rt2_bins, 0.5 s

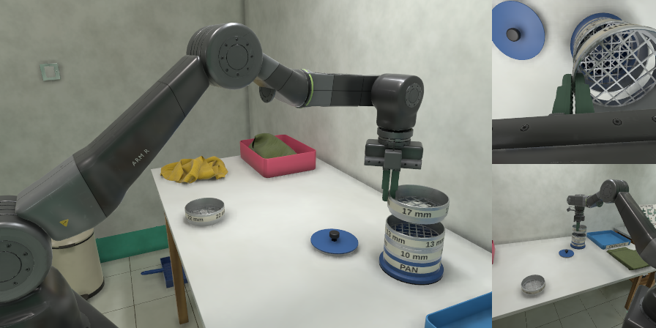R 705 -319 174, 0 0 -100, 33 -94 0, 3. Base. Camera -54 -565 520, 71 62 -33, 64 -76 -5

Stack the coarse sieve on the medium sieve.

0 129 127 99 128 128 128 254 128 128 128
